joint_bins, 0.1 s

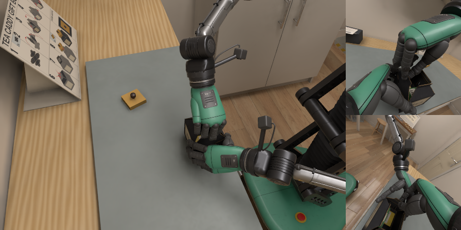R joints 75 18 -79 69 97 -63 -47, 516 45 131, -1 -4 -100, -1 100 -4, 0, tips 15 39 125, 17 54 126, 6 44 74, -10 40 66, -21 39 59. L joints 32 41 -53 94 68 -20 45, 517 34 74, -1 -82 -57, -100 1 0, 93, tips 16 9 124, 21 -99 125, 4 -97 126, -12 -98 122, -28 -93 108. Torso joints 313. Base. Camera 712 455 742, -14 -62 -77, -97 25 -2

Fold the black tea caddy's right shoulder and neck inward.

127 130 129 129 129 129 126 0 128 128 127 128 126 127 128 128 128 128 128 128 128 128 128 128 128 128 128 128 128 128 206 128 128 128 128 128 128 128 128 128 128 128 128 128 128 128 128 128 128 128
